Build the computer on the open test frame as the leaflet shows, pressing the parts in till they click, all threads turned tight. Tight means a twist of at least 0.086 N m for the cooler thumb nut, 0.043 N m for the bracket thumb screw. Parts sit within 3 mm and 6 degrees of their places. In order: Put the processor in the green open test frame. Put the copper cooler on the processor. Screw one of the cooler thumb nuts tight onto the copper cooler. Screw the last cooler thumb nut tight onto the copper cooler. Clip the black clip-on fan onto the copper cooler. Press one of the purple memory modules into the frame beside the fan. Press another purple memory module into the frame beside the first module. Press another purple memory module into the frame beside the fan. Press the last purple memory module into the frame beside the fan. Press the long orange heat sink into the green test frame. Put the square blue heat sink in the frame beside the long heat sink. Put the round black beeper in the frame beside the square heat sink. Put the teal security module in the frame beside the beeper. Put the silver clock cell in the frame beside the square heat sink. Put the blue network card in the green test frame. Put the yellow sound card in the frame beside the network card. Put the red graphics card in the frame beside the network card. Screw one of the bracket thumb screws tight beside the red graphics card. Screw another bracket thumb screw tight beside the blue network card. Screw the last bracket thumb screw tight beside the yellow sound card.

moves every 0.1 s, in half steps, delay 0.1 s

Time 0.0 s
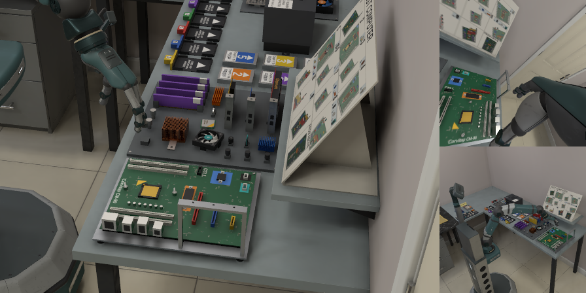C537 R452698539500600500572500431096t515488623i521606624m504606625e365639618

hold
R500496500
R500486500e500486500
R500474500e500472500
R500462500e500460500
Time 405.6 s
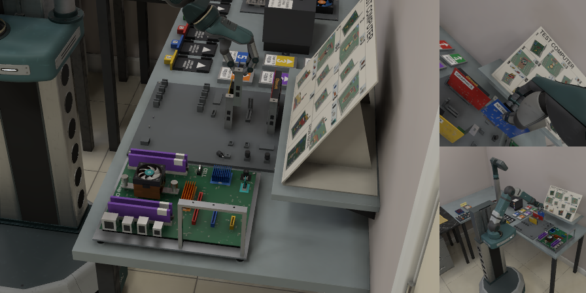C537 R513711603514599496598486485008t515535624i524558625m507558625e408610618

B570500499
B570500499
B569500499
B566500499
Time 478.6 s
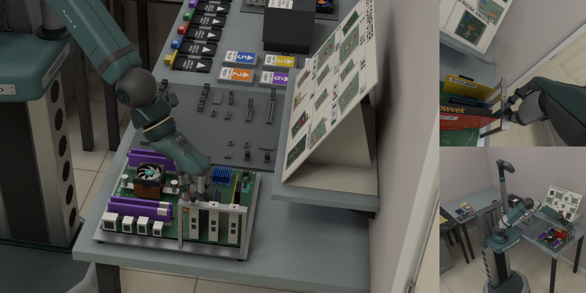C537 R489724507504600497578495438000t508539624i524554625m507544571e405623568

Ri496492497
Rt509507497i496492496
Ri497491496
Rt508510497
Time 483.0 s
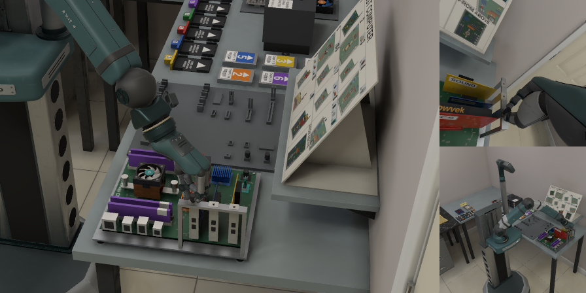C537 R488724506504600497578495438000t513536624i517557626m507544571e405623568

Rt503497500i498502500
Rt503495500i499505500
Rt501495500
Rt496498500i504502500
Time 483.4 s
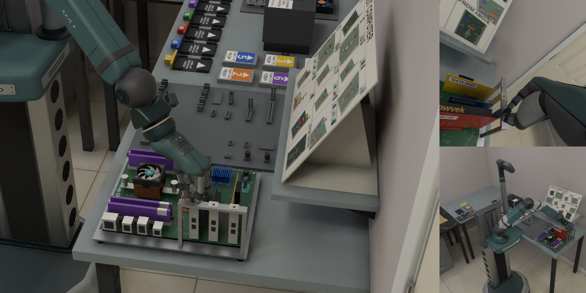C537 R489724507504600497578495438005t516532624i516560626m507544571e405623568

Rt491501500i509499500
Rt489505500i511495500
Rt492506500i507494500
Rt498507500i501493499
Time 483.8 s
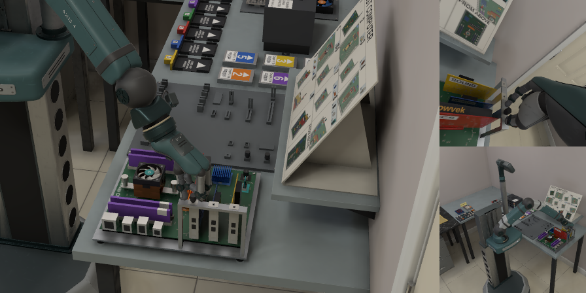C537 R489724507504600497578495438001t504534625i527558626m507544571e405623568

Rt505509499i496491498
Rt509510498i495490497
Rt509506499i496493498
hold
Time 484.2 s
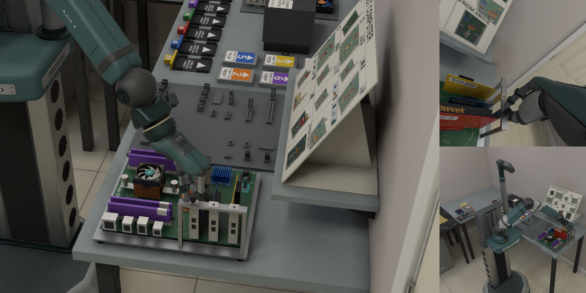C537 R489724507504600497578495438000t507540624i524554626m507544571e405623568

Rt509505499i497493497
Rt509506498i497493496
Ri496492496
Rt508507497i496492496
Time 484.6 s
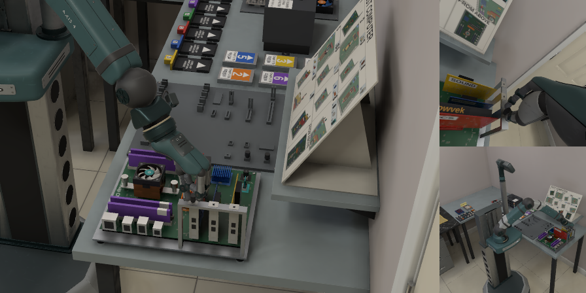C537 R489724507504600497578495438000t509538624i522556626m507544571e405623568

Rt508508497i496491497
Rt509509497
hold
Rt503499500i499501500
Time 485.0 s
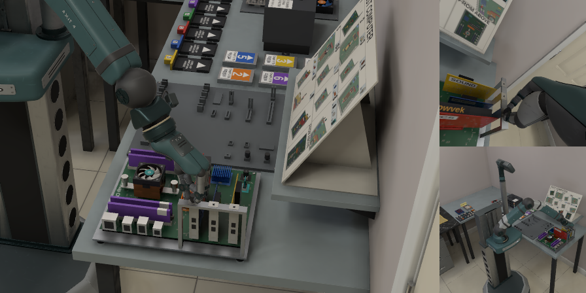C537 R488724506504600497578495438000t514536625i516557626m507544571e405623568

Rt502496500i499504500
Rt502495500i500505500
Rt498497499i502503499
Rt492500500i507500500
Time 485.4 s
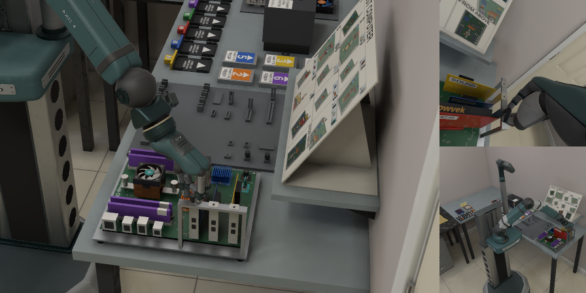C537 R489724507504600497578495438006t516531625i516561626m507544571e405623568

Rt489504500i510496500
Rt490506500i510494500
Rt496507499i504494499
Rt503508499i498492498
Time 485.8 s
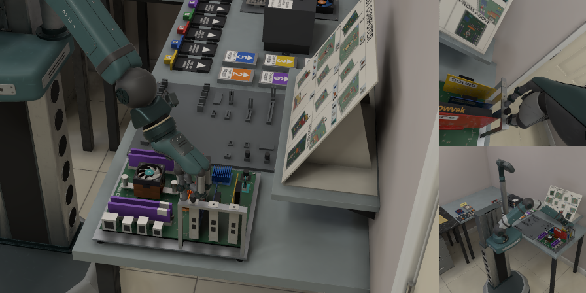C537 R489724507504600497578495438001t504535624i527557626m507544571e405623568

Rt508510499i495490497
Rt509506500i495492498
Ri496493498
Rt509505499
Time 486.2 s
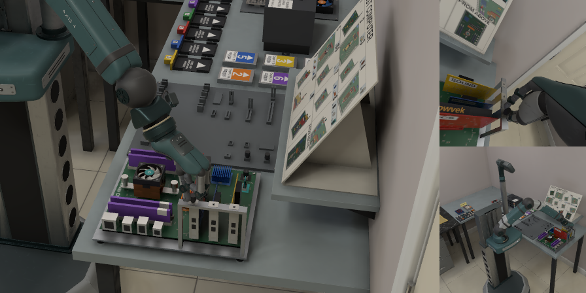C537 R489724507504600497578495438000t508539625i524555626m507544571e405623568

Ri497493497
Rt508506498i497493497
Rt508507497i496492496
Rt509508497
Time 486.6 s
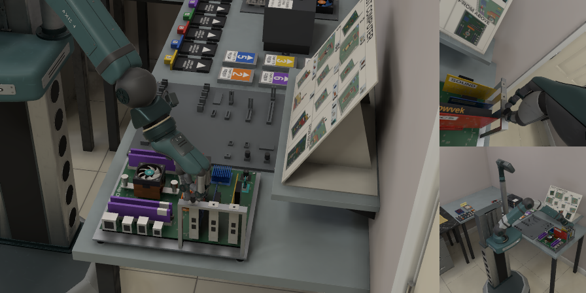C537 R489724507504600497578495438000t510537625i521556626m507544571e405623568

Ri497490496
hold
Rt504499500i498500500
Rt503497500i499503500
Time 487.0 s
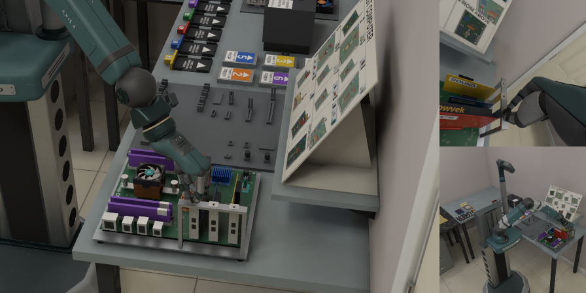C537 R488724506504600497578495438000t513535625i516557625m507544571e405623568

Rt503495500i500505500
Rt500496499i501503499
Rt494498500i505501500
Rt490502500i509498500
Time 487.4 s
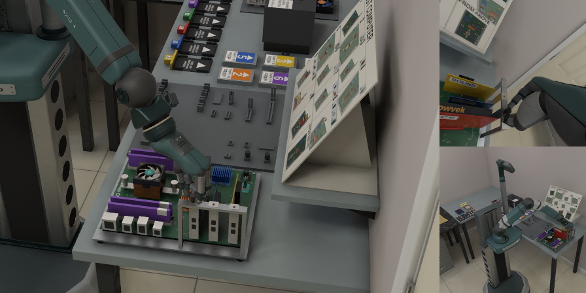C537 R489724507504600497578495438007t515531624i516561625m507544571e405623568

Rt489506500i510495500
Rt493507500i506494500
Rt500508499i501493499
Rt506510499i496491498
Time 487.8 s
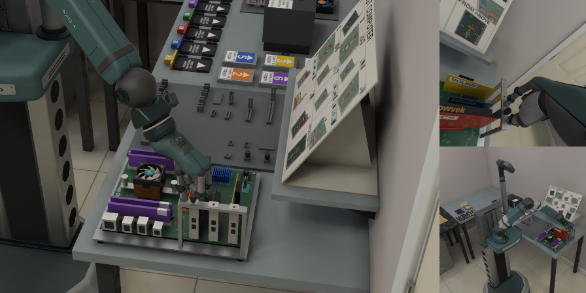C537 R489724507504600497578495438000t504537625i527555625m507544571e405623568

Rt509510498i495490497
Rt509505500i496493498
Rt509505499
Ri497493497
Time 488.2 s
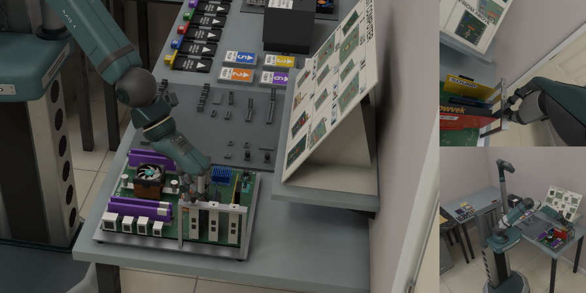C537 R489724507504600497578495438000t507539625i524554626m507544571e405623568

Rt509506498i496493497
Ri496492496
Rt509507497i496492496
Ri497491496
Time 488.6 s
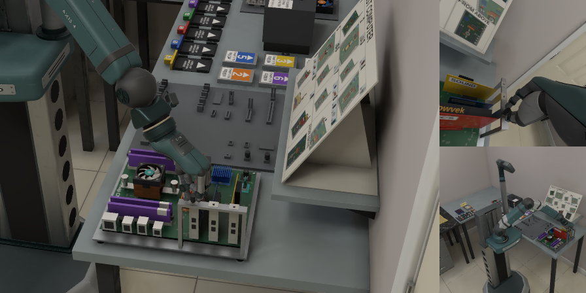C537 R489724507504600497578495438000t510537625i520556626m507544571e405623568

Rt508509497
hold
Rt503498500i499501500
Rt503495500i499504500
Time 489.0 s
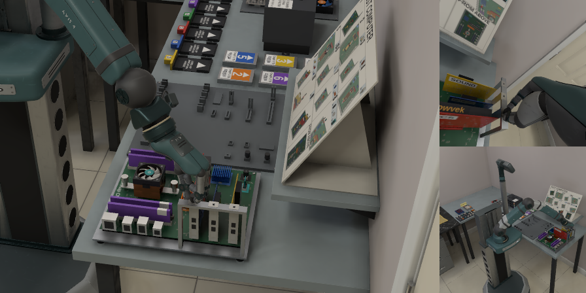C537 R488724506504600497578495438000t514535625i517557625m507544571e405623568

Rt502495500i499504500
Rt497497500i503503500
Rt492501500i508500500
Rt489504500i511496500
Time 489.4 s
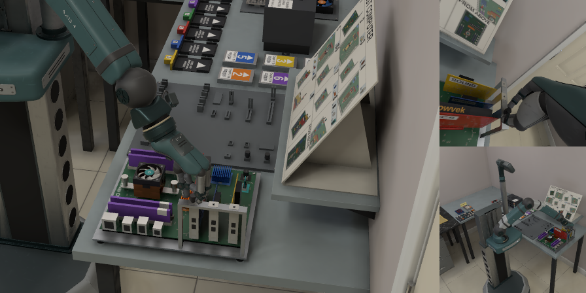C537 R489724507504600497578495438007t514530625i518562626m507544571e405623568

Rt491506500i509495500
Rt497507499i503493499
Rt504509499i497491498
Rt508510498i494489497
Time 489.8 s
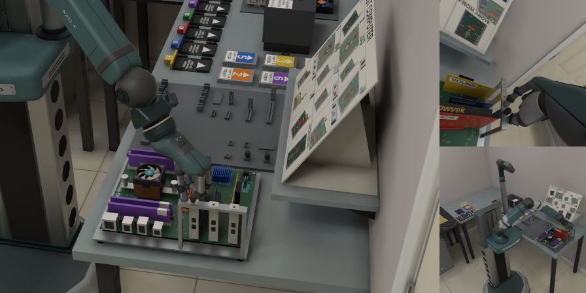C537 R489724507504600497578495438000t504537624i527555625m507544571e405623568

Rt509506500i495493498
hold
Rt508505499
Rt509506498i497493497
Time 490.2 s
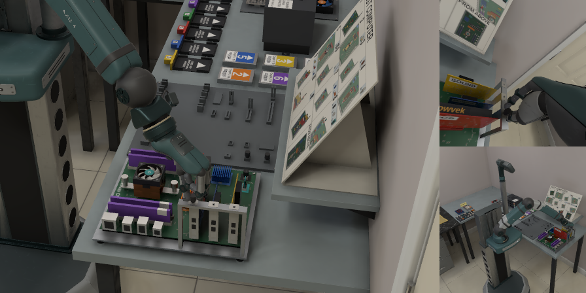C537 R489724507504600497578495438000t508538625i523554626m507544571e405623568

Rt509507497i496493496
Rt509507497i496492496
Rt509508497i497491496
Ri498490497
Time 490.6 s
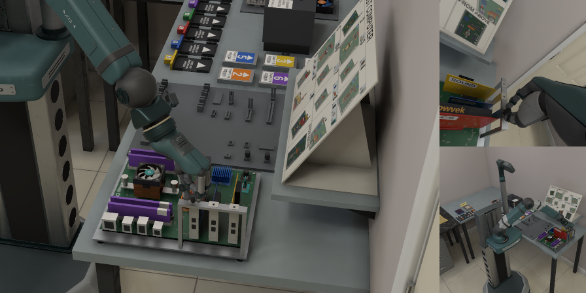C537 R489724507504600497578495438000t511536624i519557626m507544571e405623568

Rt507510497
Rt503499500i498500500
Rt502497500i499503500
Rt501495499i499505499
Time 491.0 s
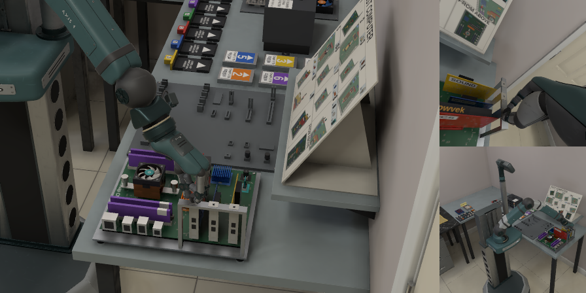C537 R488724507504600497578495438002t515534625i516558626m507544571e405623568

Rt499497499i502503499
Rt493499500i506501500
Rt489503500i510497500
Rt489506500i510495500
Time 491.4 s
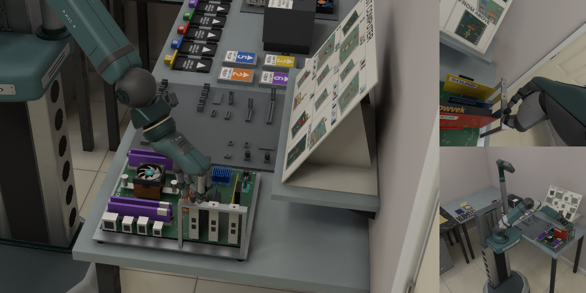C537 R489724507504600497578495438007t512531624i520561625m507544571e405623568

Rt494507500i505494500
Rt502508500i499492499
Rt508510499i495490497
Rt509510499i495490497
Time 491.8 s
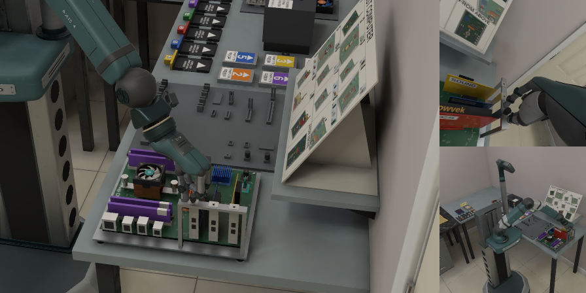C537 R489724507504600497578495438000t506540624i526554625m507544571e405623568

Rt508505499i496493498
Rt508505499
Rt508505498i496493497
Rt508506498
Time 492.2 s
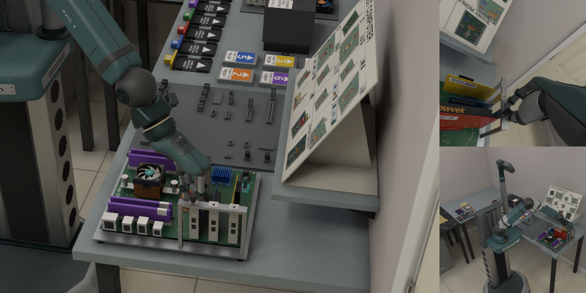C537 R489724507504600497578495438000t508538625i523555626m507544571e405623568

Rt509507497i496492496
Rt509508497
Ri497491496
Rt508510497
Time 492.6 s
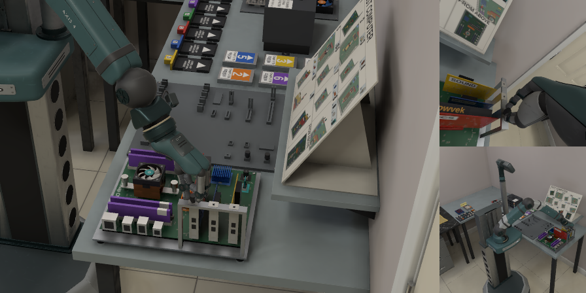C537 R489724507504600497578495438000t512536624i519557626m507544571e405623568

hold
Rt503507497i500493497
Rt502500499i499500499
Rt502495500i499505500
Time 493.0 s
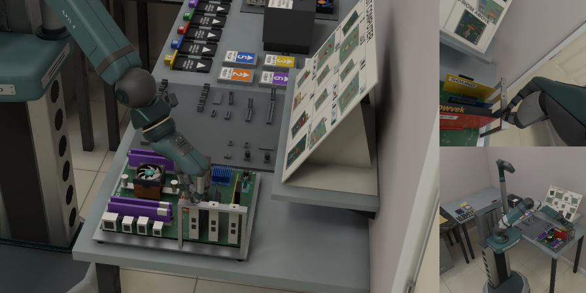C537 R488724506504600497578495438001t515535624i516558625m507544571e405623568

Rt501495500
hold
hold
Rt499500500i501500500
Rt500501500i499500500
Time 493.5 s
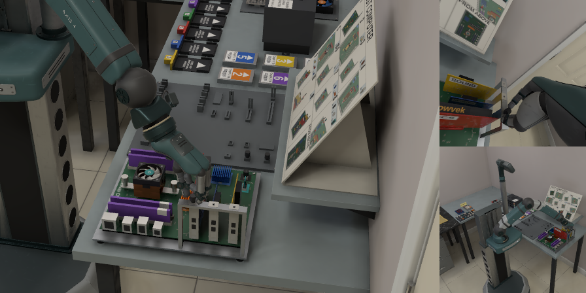C537 R489724507504600497578495438008t515531624i516562625m507544572e405623568

Ri500501500m500500502
Rt500501500i499501500m499500502
Rm499500502
Rt499504500i500495500m500500502
Rt500504500
Rt500504500i501494500
Rt500499500i501494500
Rt500502499i500496499
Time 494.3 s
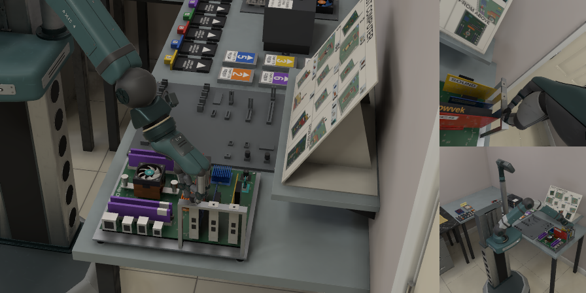C537 R489724507504600497578495438003t515533624i516559626m507544574e405623568

Rt501507498i501493497m500500497
Ri501494497
Rt501508498i501493497m500500497
Rm500500497
Ri501492498m500500497
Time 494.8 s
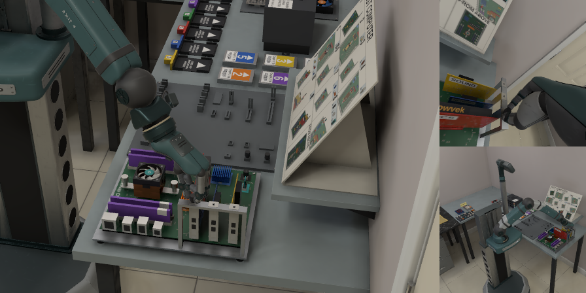C537 R488724507504600497578495438001t515534624i516558625m507544571e405623568

Rm500500497
Rm500500497
Rt501508498m500500497
Rm500500497
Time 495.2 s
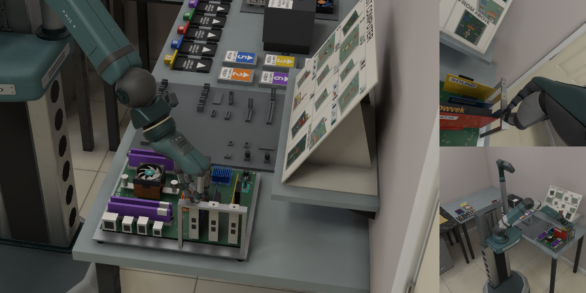C537 R489724507504600497578495438001t515534624i516557626m507544567e405623568

Ri502491497m500500497
Rm500500497
Rm500501498
hold
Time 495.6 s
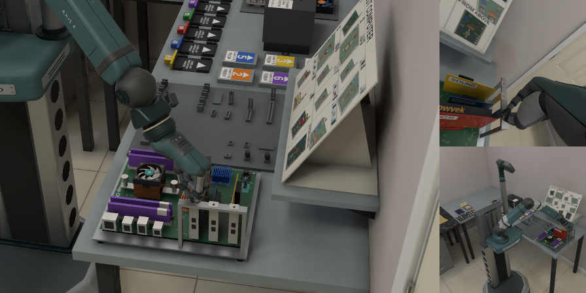C537 R488724506504600497578495438001t515535624i516557626m507544563e405623568

Rt501509498
hold
Ri501490497
Rt501509497
hold
Rt501505498i501495498m500500501
Rt500496500i501504500m500500502
Rt499495500i501505500m500500503
Rt495497500i504503500
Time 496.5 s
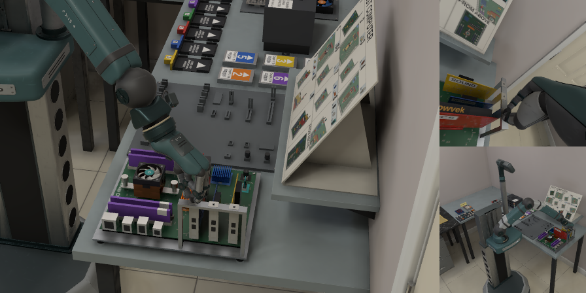C537 R488724507504600497578495438004t515533624i517559626m507545564e405623568

Rt491501500i508499500m500500502
Rt490505500i510495500m500500502
Rt493506500i507494500
Rt499507500i501493499m500500502
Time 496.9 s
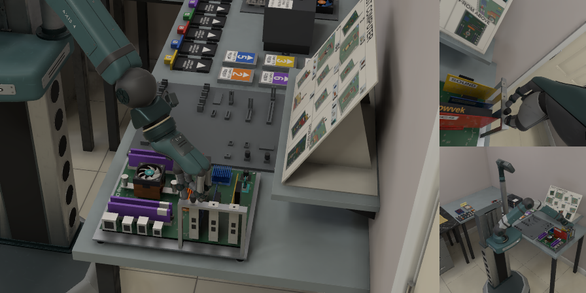C537 R489724507504600497578495438005t506532624i525560626m507545567e405623568

Rt505509499i496491498
Rt509510499i495490497
Rt509505500i496493498
hold
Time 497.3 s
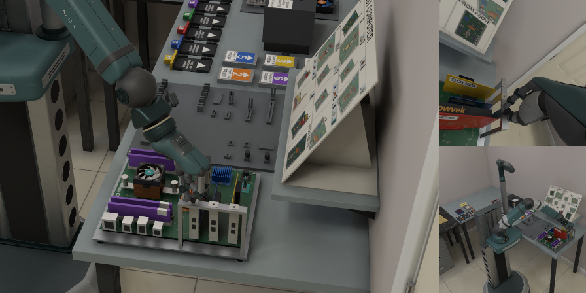C537 R489724507504600497578495438000t506540624i525553626m507545569e405623568

Rt508505499i496493498
Rt509506498i496493497m500500501
Rt509507497i495492496
Rt509508497
